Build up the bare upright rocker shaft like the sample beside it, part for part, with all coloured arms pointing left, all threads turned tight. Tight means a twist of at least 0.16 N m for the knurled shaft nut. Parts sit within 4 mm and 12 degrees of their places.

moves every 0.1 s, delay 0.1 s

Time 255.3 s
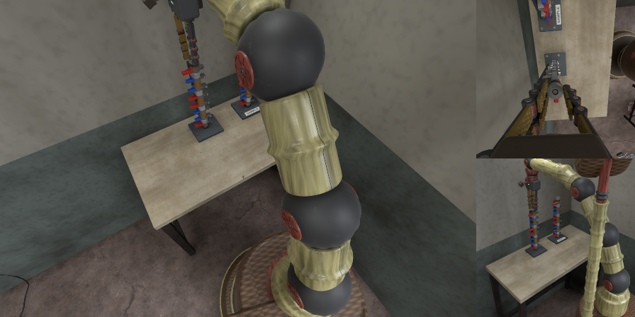C559 R464607406501600500545499411028e514546314

hold
R501499499501502500500
hold
hold
R501498499500509501500
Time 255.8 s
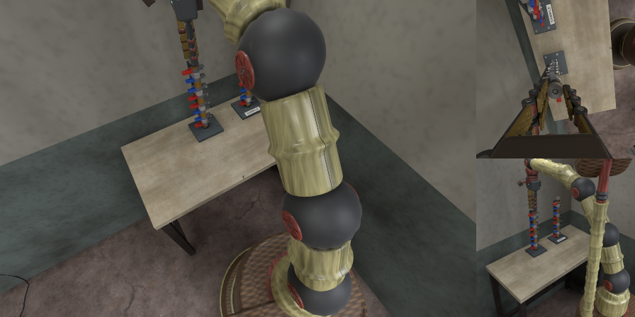C559 R464607406500600500535500406027e514546314

R501498499500517501500
R501499500500522500500
R501499500500521500500
R502499499500514500500
hold
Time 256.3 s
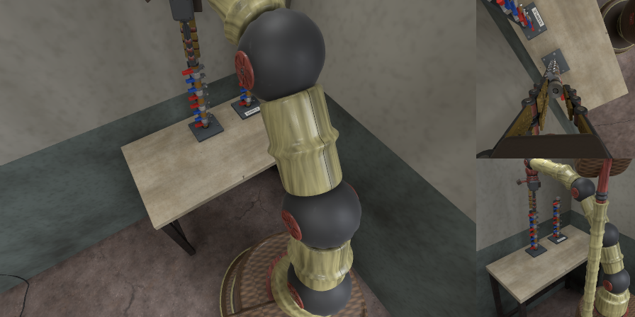C559 R464607406500600500508500400027e514546314

hold
hold
R502498499500500500510
hold
hold
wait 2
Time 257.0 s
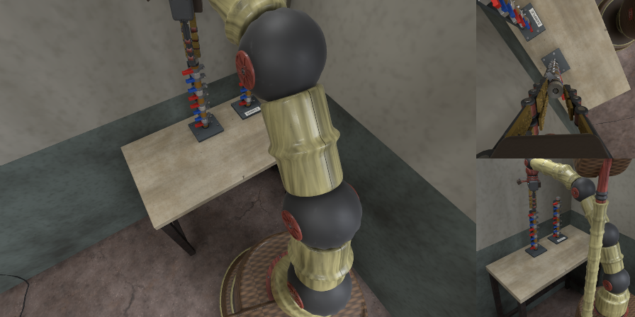C559 R464607406500600500506500400031e514545314

R501499499
hold
hold
hold
R502498499500476500500
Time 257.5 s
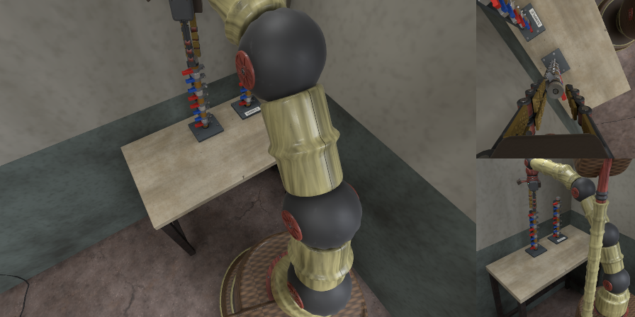C559 R464607406500600500506500400037e514545314

R502498499500452500500
R501498499501439500500
R501498499501438500478
R501498499501437500500
R502498499500441500500
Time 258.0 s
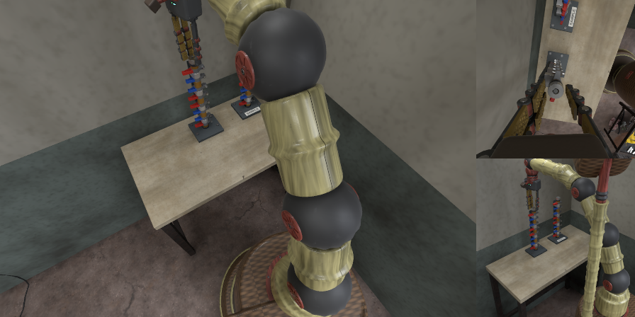C559 R464607406500600500578500438037e514545314

R502499499500461500500
hold
hold
hold
hold
R501499499500508501500
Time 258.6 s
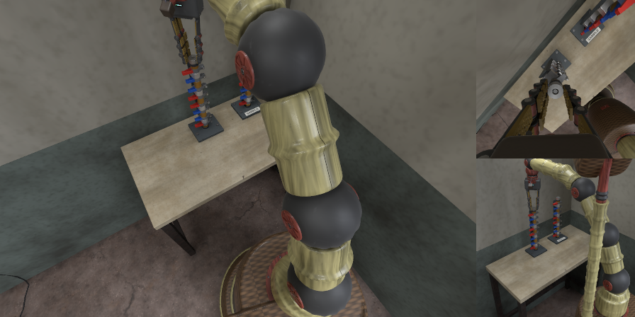C559 R464607406500600500598500478028e514546314

R501499499500516501500
R501499499500521500500
R500499499500521500500
R500499499500515500500
hold
